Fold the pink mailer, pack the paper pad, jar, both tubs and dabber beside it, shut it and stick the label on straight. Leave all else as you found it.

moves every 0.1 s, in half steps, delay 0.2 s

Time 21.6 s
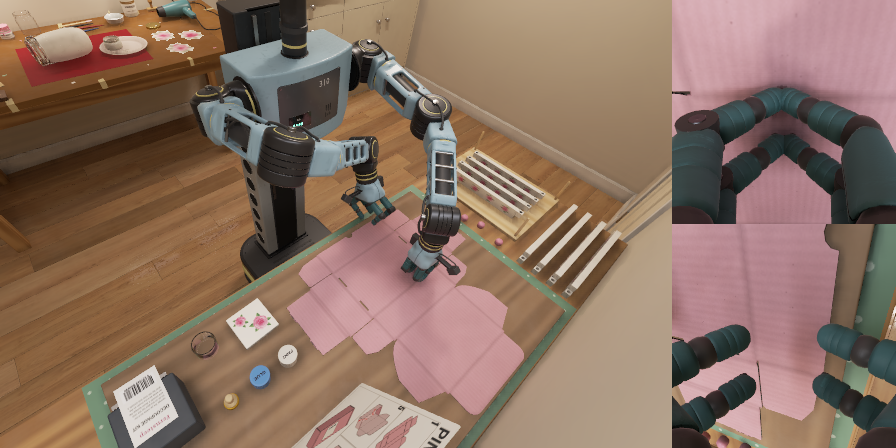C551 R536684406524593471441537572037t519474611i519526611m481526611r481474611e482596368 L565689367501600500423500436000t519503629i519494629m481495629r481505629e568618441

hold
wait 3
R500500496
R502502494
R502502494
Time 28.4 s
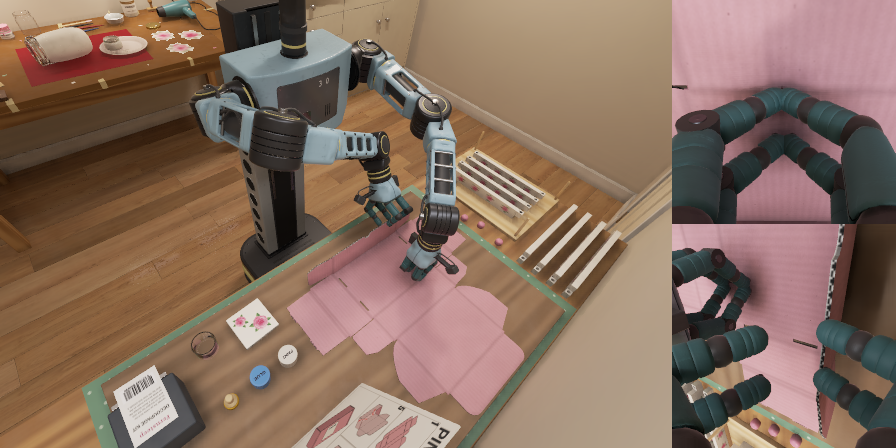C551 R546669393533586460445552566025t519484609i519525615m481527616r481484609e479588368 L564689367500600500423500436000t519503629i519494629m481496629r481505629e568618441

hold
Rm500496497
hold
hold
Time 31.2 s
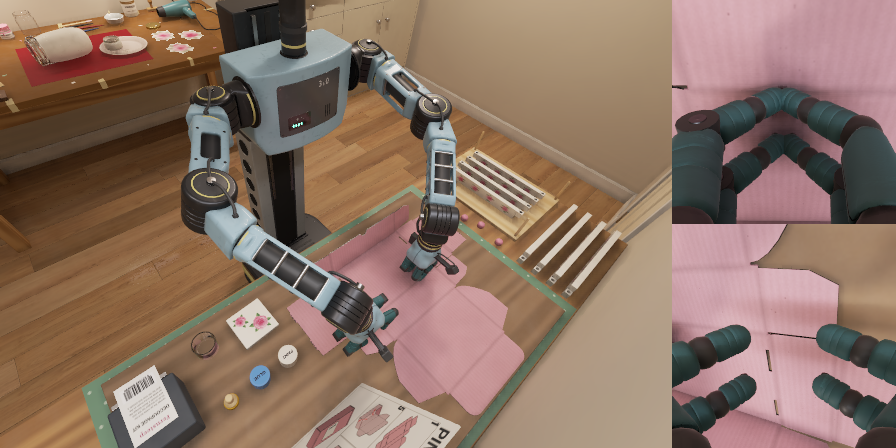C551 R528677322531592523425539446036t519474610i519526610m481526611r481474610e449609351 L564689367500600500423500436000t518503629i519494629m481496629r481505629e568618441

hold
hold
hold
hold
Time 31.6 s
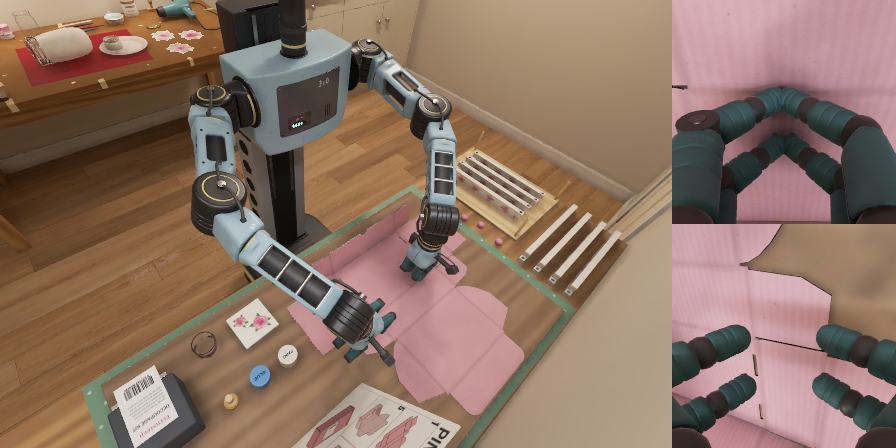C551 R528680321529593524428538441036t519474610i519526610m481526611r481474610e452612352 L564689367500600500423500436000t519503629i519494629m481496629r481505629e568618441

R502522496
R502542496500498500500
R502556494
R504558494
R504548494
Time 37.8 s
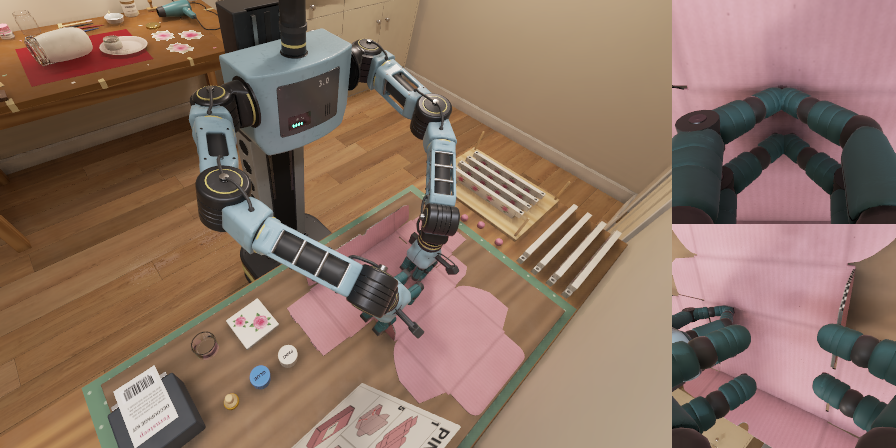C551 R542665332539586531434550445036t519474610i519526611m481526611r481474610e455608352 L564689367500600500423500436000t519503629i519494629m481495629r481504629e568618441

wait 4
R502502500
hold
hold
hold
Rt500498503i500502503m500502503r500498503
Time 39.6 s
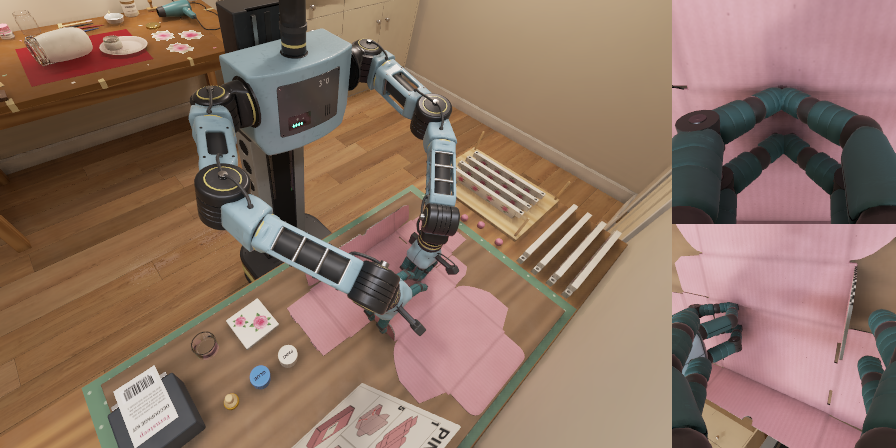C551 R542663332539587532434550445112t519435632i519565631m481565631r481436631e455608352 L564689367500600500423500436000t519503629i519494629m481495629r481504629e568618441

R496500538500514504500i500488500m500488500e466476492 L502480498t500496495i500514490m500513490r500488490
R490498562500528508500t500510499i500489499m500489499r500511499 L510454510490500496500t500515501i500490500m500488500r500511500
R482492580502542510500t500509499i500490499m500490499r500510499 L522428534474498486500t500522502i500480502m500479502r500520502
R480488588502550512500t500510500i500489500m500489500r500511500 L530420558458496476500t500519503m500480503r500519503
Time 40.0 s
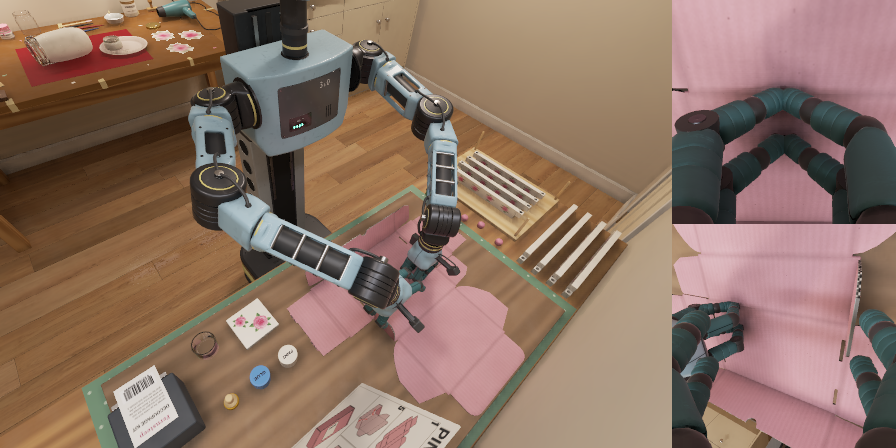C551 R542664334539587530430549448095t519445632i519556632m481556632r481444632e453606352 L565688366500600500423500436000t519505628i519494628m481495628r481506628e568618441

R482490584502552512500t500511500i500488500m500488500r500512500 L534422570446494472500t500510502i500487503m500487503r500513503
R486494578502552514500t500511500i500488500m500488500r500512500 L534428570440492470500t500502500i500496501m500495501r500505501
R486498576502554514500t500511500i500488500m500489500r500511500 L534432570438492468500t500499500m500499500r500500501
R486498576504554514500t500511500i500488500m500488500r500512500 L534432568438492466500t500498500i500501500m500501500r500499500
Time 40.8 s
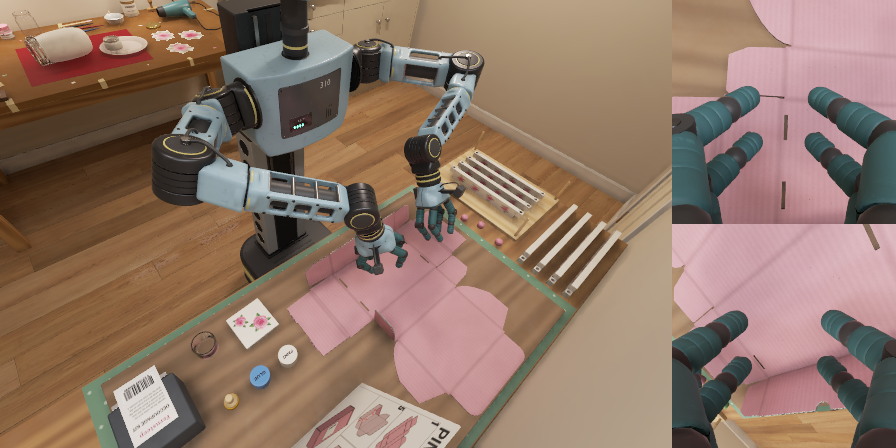C551 R537662360537593508407537498044t519471631i519531631m481531631r481469631e442591352 L577663384534577446425487435030t519523631i519477631m481476631r481524631e593604477

R486496574502554514500t500503500i500495500m500495500r500505500 Lt500499500m500501500
R486496576502554514500t500509497i500487496m500487496r500513496 Lt500499500
R486496574502554514500t500518494i500475490m500475490r500525490 Lt500499500i500501500m500501500r500499500
R486496574502554514500t500498501i500502501m500502501r500498501 Lm500501500
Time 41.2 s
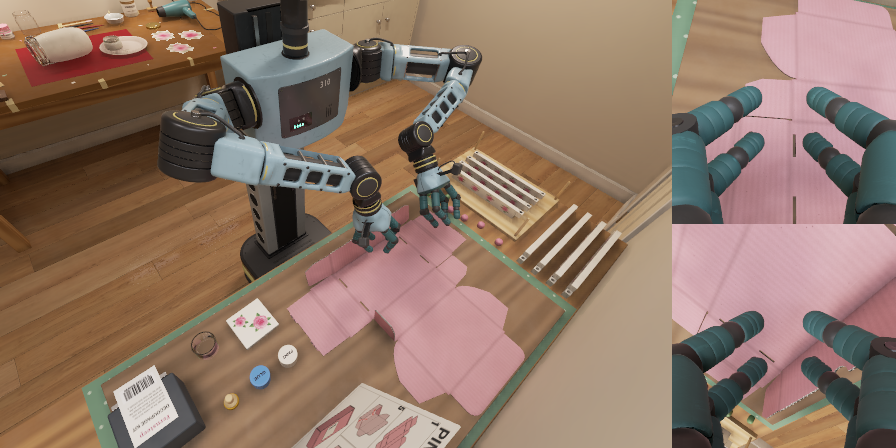C551 R534661372531595498409531527024t519480631i519520630m481520630r481480630e447582356 L580657389541563434425482436028t519522631i519478631m481478631r481522631e595605489

R486496576502554514500
R486502576502554514500
R488510572502552514500t500496501
R490520558502546512500
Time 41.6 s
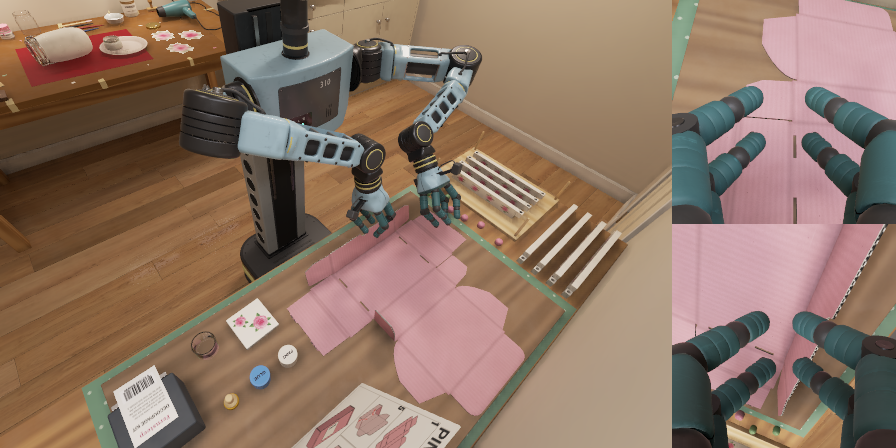C551 R532661384522597490420523555019t519481631i519516630m481517630r481484630e455576361 L580657389542562434425482436026t519521631i519479631m481479631r481521631e595605489

R494528540502536510500e550496528
R498532522502524506500
R500530508
R500522502
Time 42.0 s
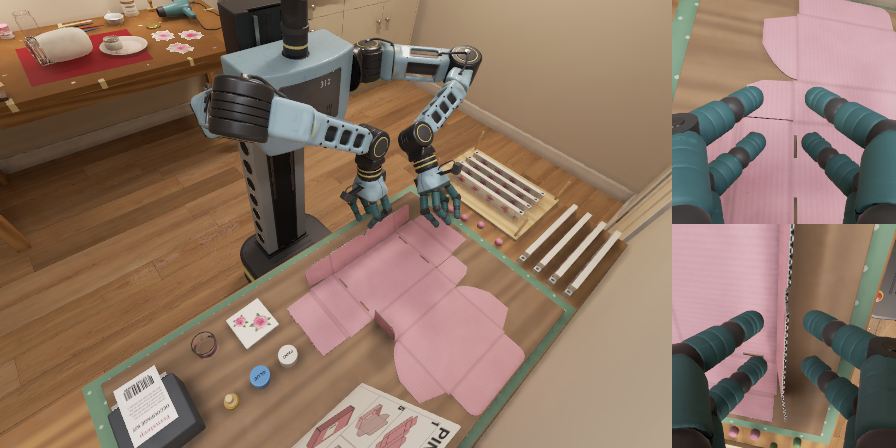C551 R531664393512598486435518574025t519479631i519520631m481521631r481479631e465573367 L580657389542562434425482436026t519521631i519479631m481479631r481521631e595605489

hold
R498506500
hold
hold
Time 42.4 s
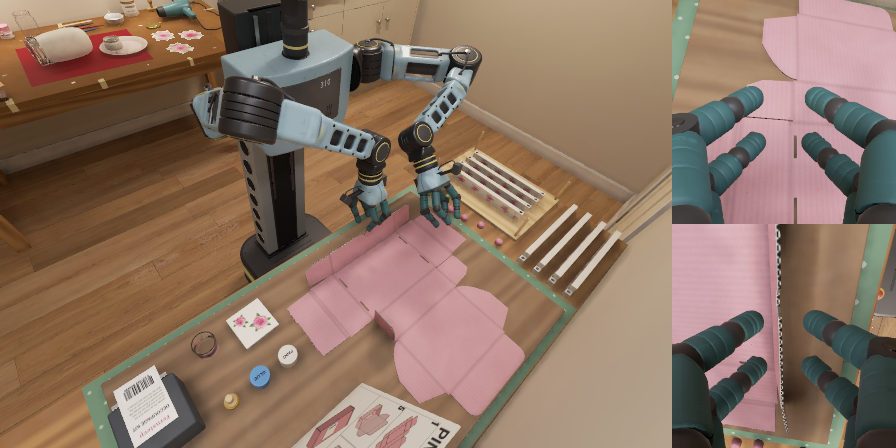C551 R531668394511599487437517576025t519479631i519520631m481521631r481479631e468574368 L580657389542562434425482436026t519521631i519479631m481479631r481521631e595606489

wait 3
R496498502
R494496502
hold
R496496502
hold
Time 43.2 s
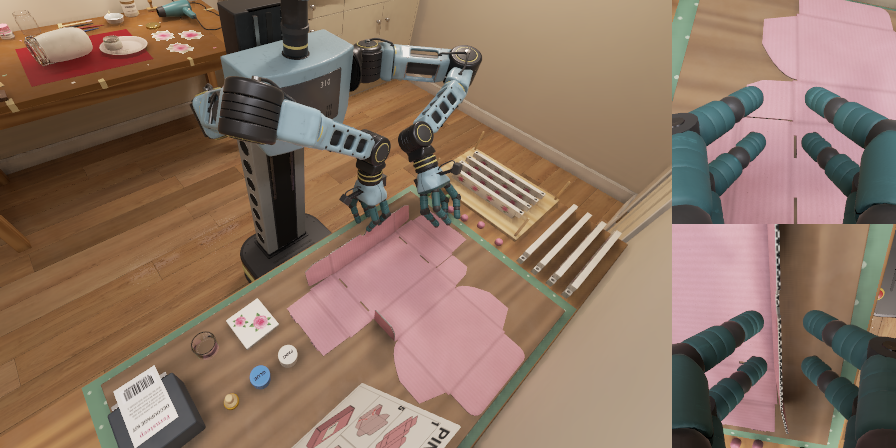C551 R531668394511599487437517576025t519479631i519520631m481521631r481479631e468574368 L580657389542562434425482436026t519521631i519479631m481479631r481521631e595606489

hold
hold
R502518496
R506538490
R510554486502500502500
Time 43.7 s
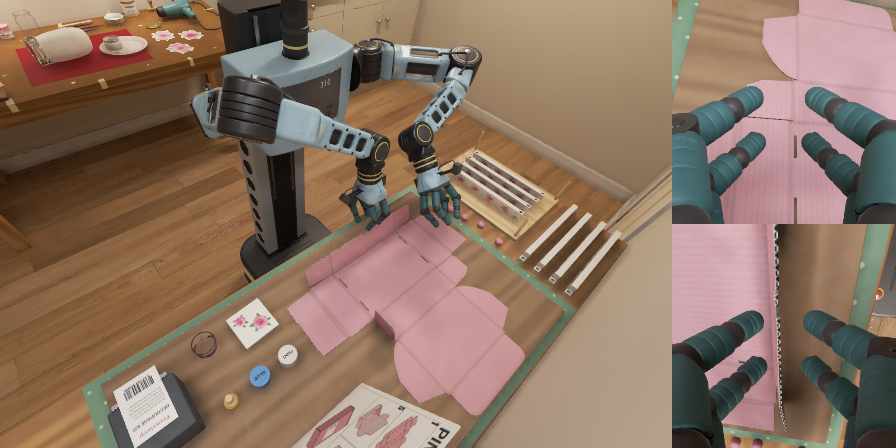C551 R530667394511599487437517576025t519479631i519520631m481521631r481479631e468574368 L580657389542562434425482436026t519521631i519479631m481479631r481521631e595606489

R512554486t500506500i500495500m500495500r500505500
R508538488
Rt500506500i500495500m500495500r500505500
Rt500506500i500495500m500495500r500505500
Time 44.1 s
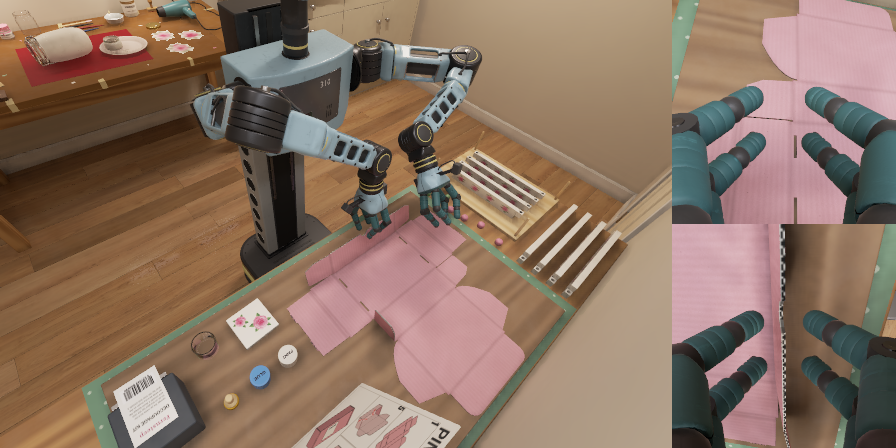C551 R532675392509599488437516576023t519480631i519520631m481520631r481480631e471578367 L580657389542562434425482436026t519521631i519479631m481479631r481521631e595606489

Rt500506500i500495500m500495500r500505500
Rt500506500i500495500m500495500r500505500
Rt500506500i500495500m500495500r500505500
Rt500506500i500495500m500495500r500505500
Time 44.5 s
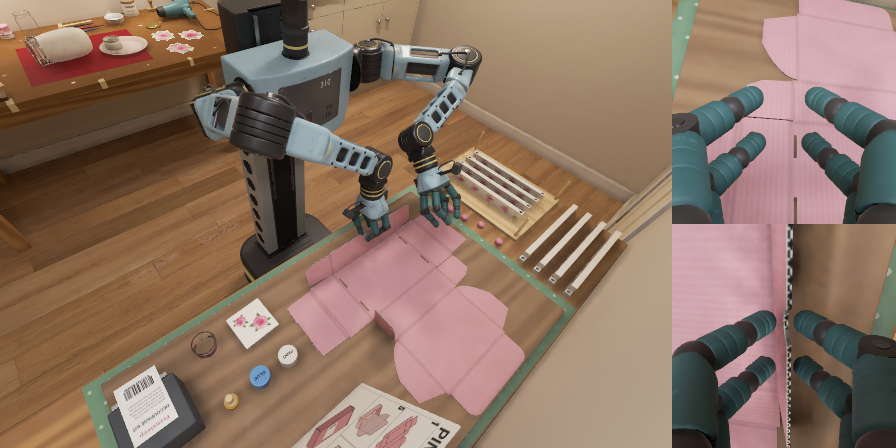C551 R533677391510599488437516576009t519488631i519514631m481514631r481486631e472580367 L580657389542562434425482436026t519521631i519479631m481479631r481521631e595606489

R494498500500496500500i500495500m500495500r500505500
R476498500502486500500t500501499i500500499m500500499r500505500
R456498500504472502500t500508496i500491496m500491496r500507496
R442498498504462504500t500518490i500475485m500475486r500523486
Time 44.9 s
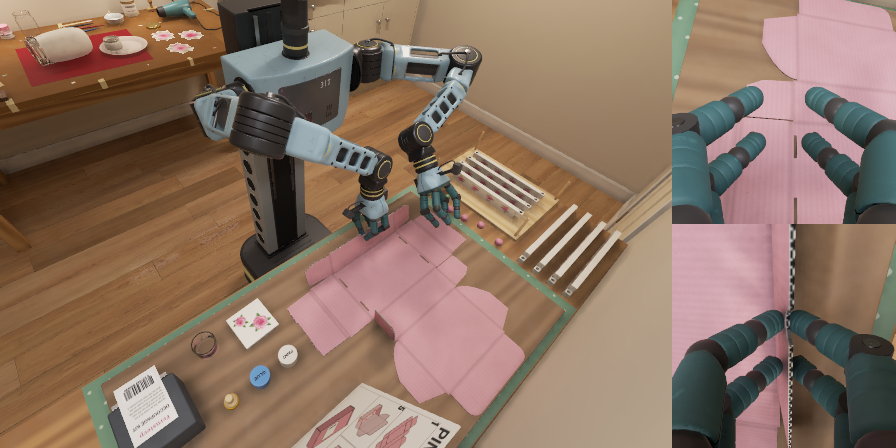C551 R533677391510599488437516576000t519493632i519510632m481510632r481492631e472580367 L580657389542562434425482436026t519521631i519479631m481479631r481521631e595606489

R438498496504458504500t500526483i500461472m500463473r500535473
R440498492504458506500t500527481i500458467m500462469r500537469
R442498490504458506500t500526482m500463470
R442498488504456506500
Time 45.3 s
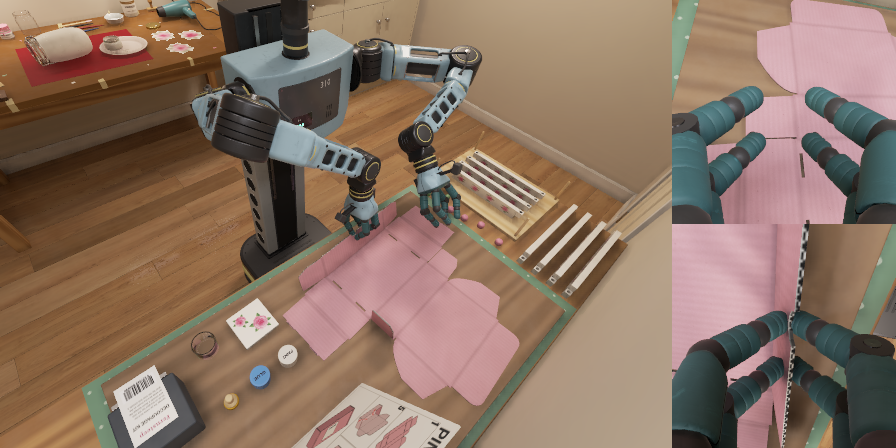C551 R525677391510599491423513563000t519497630i519510631m481507630r481494630e465579363 L580657389542562434425482436026t519521631i519479631m481479631r481521631e595606489

R444498484504456506500
R446498480502456506500t500525483
R448498476502458506500e436524474
R450500472502458506500e432538472
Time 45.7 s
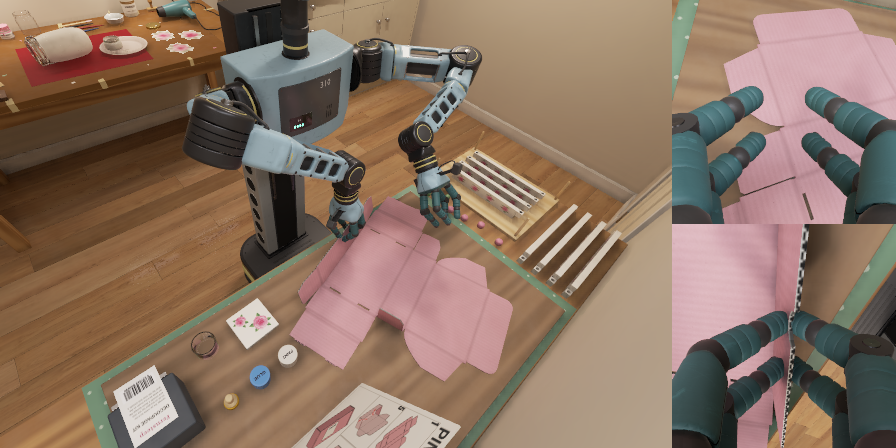C551 R515677389509600496410510542000t519497630i519509631m481507630r481494630e455579359 L580657389542562434425482436026t519521631i519479631m481479631r481521631e595606489

R454500472502460506500e434544474
R468500478500470506500e456532482
Re478518490
R494500498
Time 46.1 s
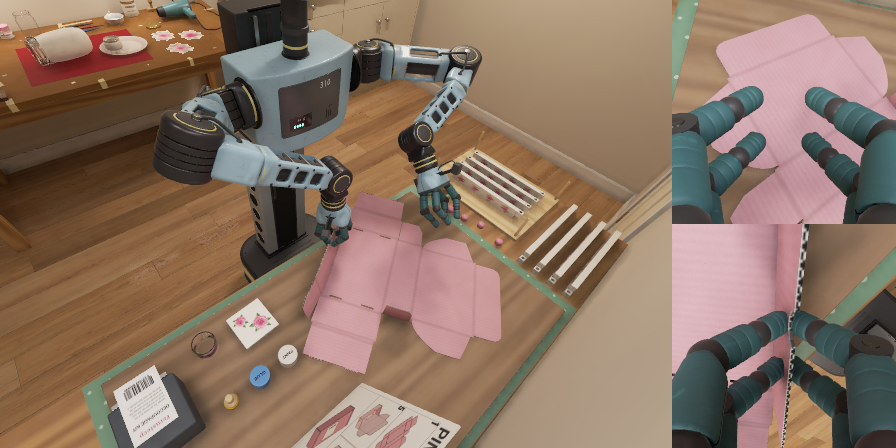C551 R507677384507600499402507519000t519497630i519509631m481507630r481494630e444584355 L580657389542562434425482436026t519521631i519479631m481479631r481521631e595606489

hold
hold
Ri500459466
R492498494500490500500
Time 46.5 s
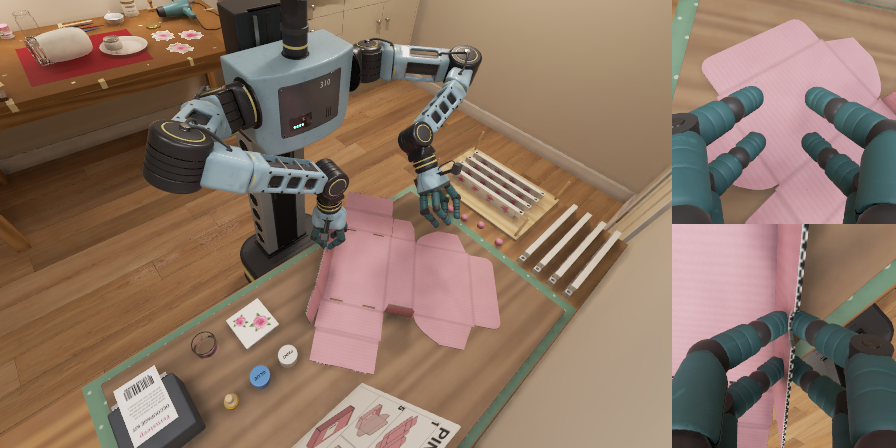C551 R505677383505600499401505512000t519497630i519509631m481507630r481494630e441586353 L580657389542562434425482436026t519521631i519479631m481479631r481521631e595606489

R478498484500476502500e470516494
R468498472500462504500e454526492
R462498466500454506500e448530492
R464500464498452506500e452534494
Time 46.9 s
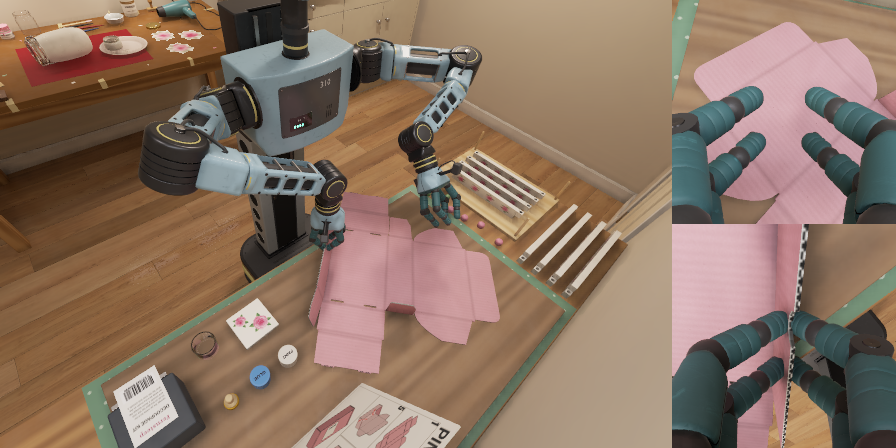C551 R503677381505600500400505504000t519497630i519509631m481507630r481494630e439587353 L580657389542562434425482436026t519521631i519479631m481479631r481521631e595606489

R468498464498452506500e458530496
R476500462498452508500e468520496
R482498458498450508500e482508500
R490498456498452506500e490504500
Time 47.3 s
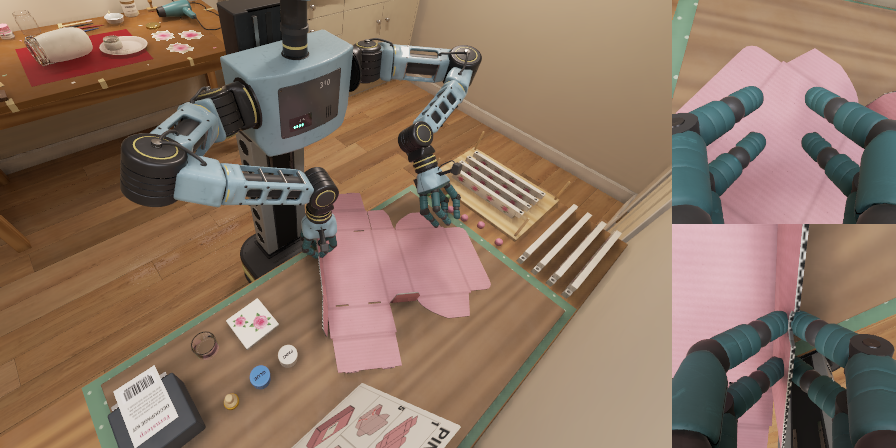C551 R497677375502600501403502477000t519497630i519509631m481507630r481494630e430592352 L580657389542562434425482436026t519521631i519479631m481479631r481521631e595606489

R498498454496454506500e500498500
R506498452496456506500t500524484i500459465r500536470
R512500450496456506500
R520498450496456504500
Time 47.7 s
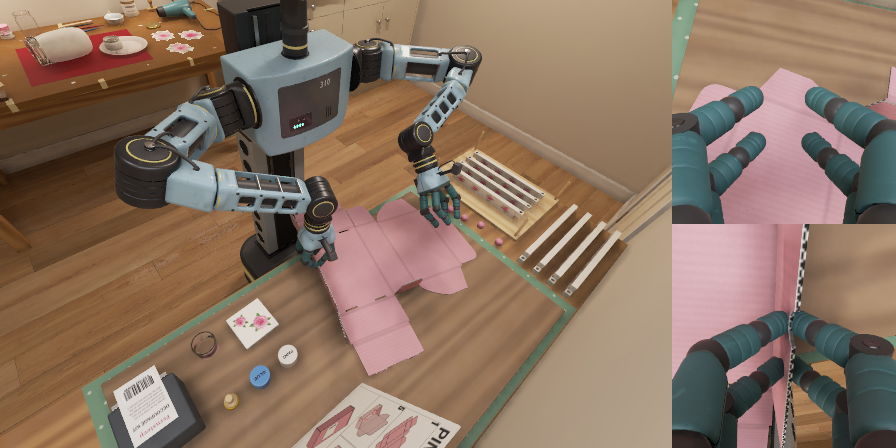C551 R496677367498600500413498451000t519497630i519509631m481507630r481494630e427594352 L580657389542562434425482436026t519521631i519479631m481479631r481521631e595605489

R526498450496456504500
R530498452494456504500
R534498454494458504500
R538498458494458502500
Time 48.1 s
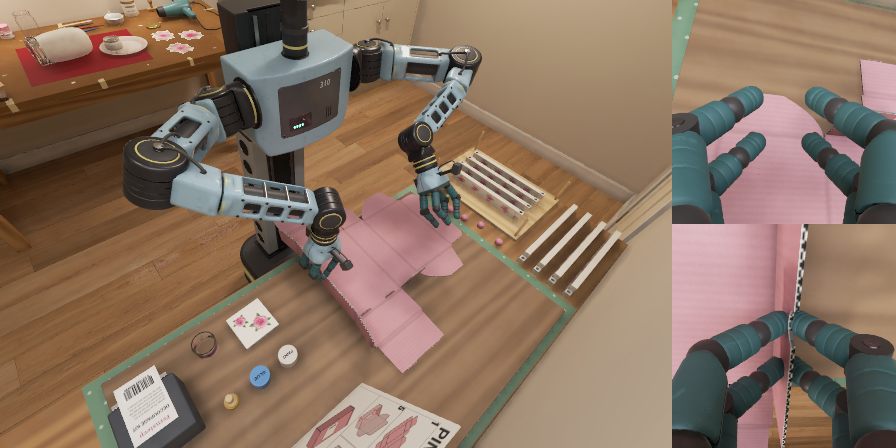C551 R500677358496600497428495431000t519497630i519509631m481507630r481494630e430594352 L580657389542562434425482436026t519521631i519479631m481479631r481521631e595606489

R542498462496458502500
R546498466496456500500
R548500470498456500500
R552500476498456498500
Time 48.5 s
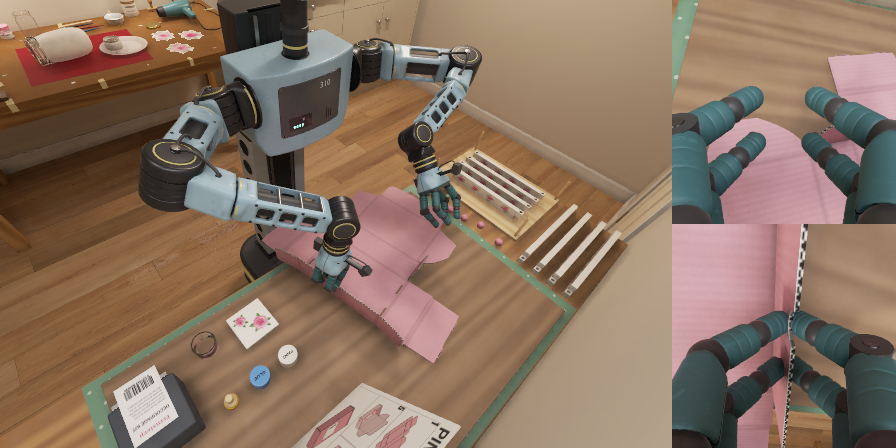C551 R506676350495600494448492415000t519497630i519509631m481507630r481494630e437594351 L580657389542562434425482436026t519521631i519479631m481479631r481521631e595606489

R554498482498458498500
R558498488498458498500e552502506
R562498492498458498500
R566500496500456500500
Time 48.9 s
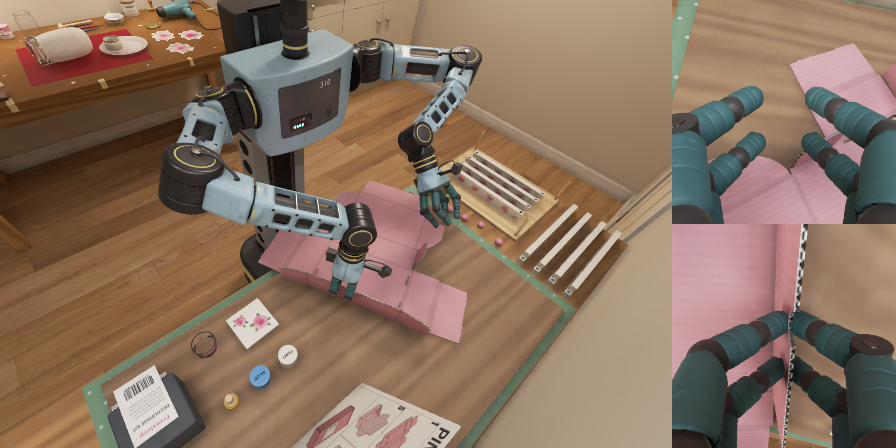C551 R516677346497600492471492405000t519497630i519509631m481507630r481494630e444595351 L580657389542562434425482436026t519521631i519479631m481479631r481521631e595605489

R568500500500456500500
R568498502498456498500
R568498504498458498500
R566498504498458498500
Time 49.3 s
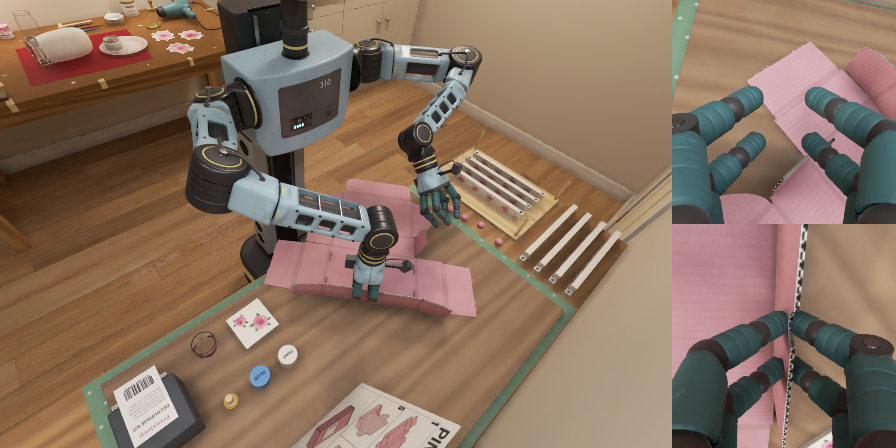C551 R527677345498600492496492400000t519497630i519509631m481507630r481494630e454596353 L580657389542562434425482436026t519521631i519479631m481479631r481521631e595606489

R562500504500458498500
R558498502500456498500t499524485m500463469
R552498500500456498500
R548498496498456498500i500458464
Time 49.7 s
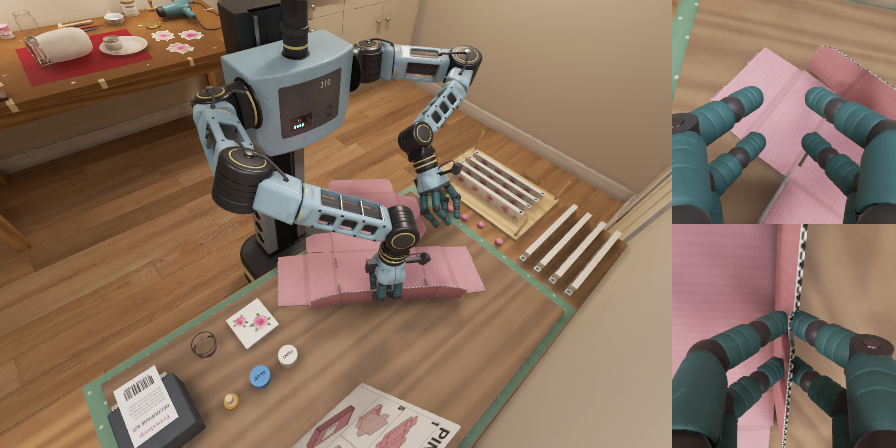C551 R538677346501600492520492402000t519497630i519509631m481507630r481494630e463599356 L580657389542562434425482436026t519521631i519479631m481479631r481521631e595606489

R542500494498458498500
R538500490498458498500
R536498488500458498500
R530498486500458500500
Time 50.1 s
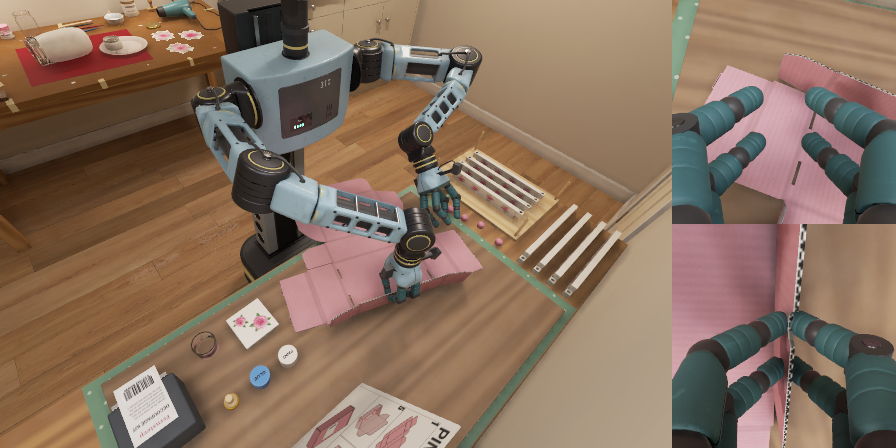C551 R546677345503600492541492409000t518497630i519509631m481507630r481494630e470602359 L580657389542562434425482436026t519521631i519479631m481479631r481521631e595606489

R526498486500462500500
R518500488498470498500
R512500492498478498500
R506498496498486498500
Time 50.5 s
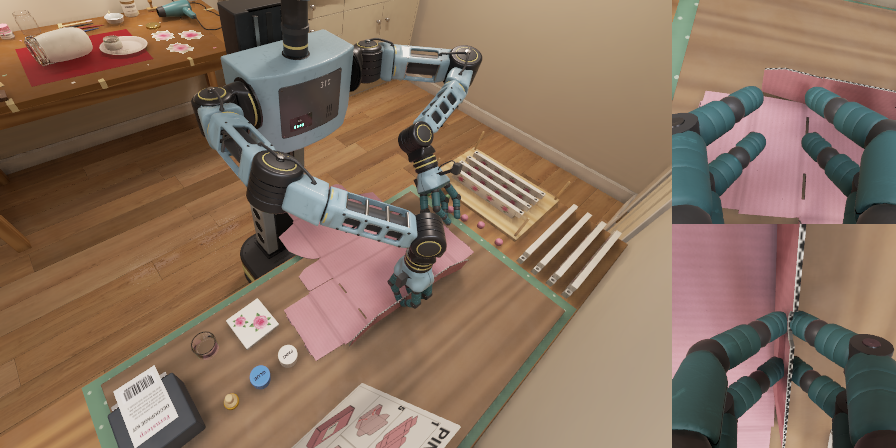C551 R552677342504600494564492423000t518497630i519509631m481507630r481494630e476605362 L580657389542562434425482436026t519521631i519479631m481479631r481521631e595606489

hold
hold
hold
hold
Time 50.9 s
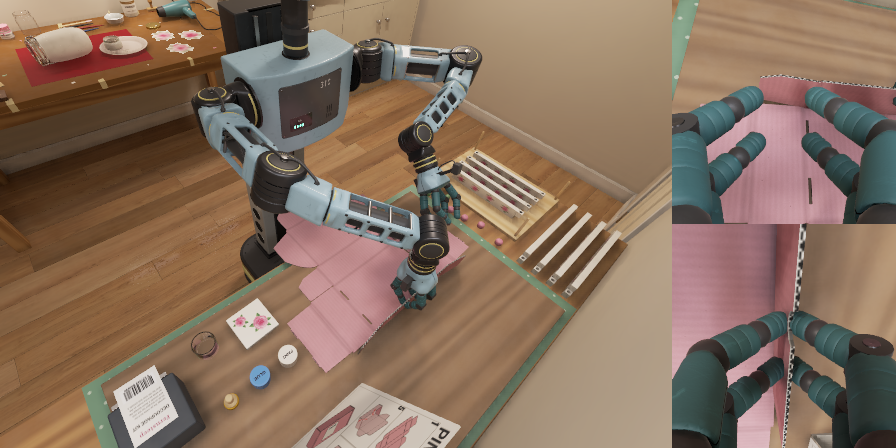C551 R554677342506600494570492429000t518497630i519509631m481507630r481494630e477606363 L580657389542562434425482436026t519521631i519479631m481479631r481521631e595606489

R504500498t500513494i500475486m500478488r500521488
R510500496t500501500i500501500m500499500r500499500
R512492494t500498500i500502500m500502500r500498500
R510478494t500496500i500504500m500504500r500496500
R508456492494500494500t500488499i500509499m500510499r500490500
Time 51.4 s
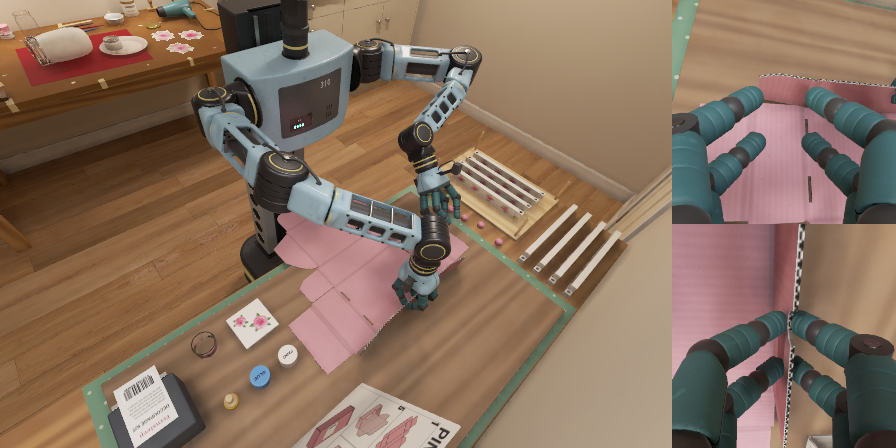C551 R555677341506600494570492429000t518495631i519511631m481508631r481493630e479607364 L580657389542562434425482436026t519521631i519479631m481479631r481521631e595606489

R506440492490500490500t500481499i500515499m500516499r500484500 L496498502
R502440494490500490500t500486500i500510500r500488501 L490500504
R496450496496504494500t500495500i500503500m500504500r500495500 L484504506
R480472492506526494500r500499500 L480508506
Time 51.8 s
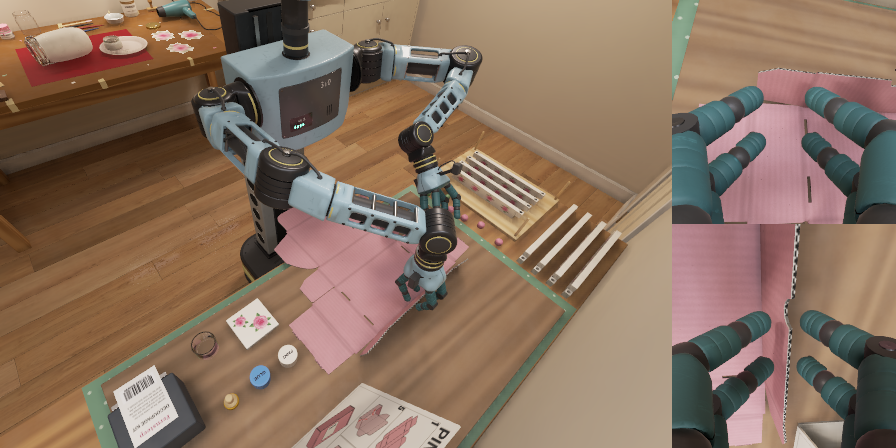C551 R557671340508599491569488429018t518484630i519518631m481517631r481485630e479604364 L580657389542562434425482436026t519521631i519479631m481479631r481521631e595606489

R462490486516552494500t500501501i500498500 L480510506
R448502482522572492500 L480510506
R442506480524578494500e450496474 L478510506
R440506482524580494500 L478510506
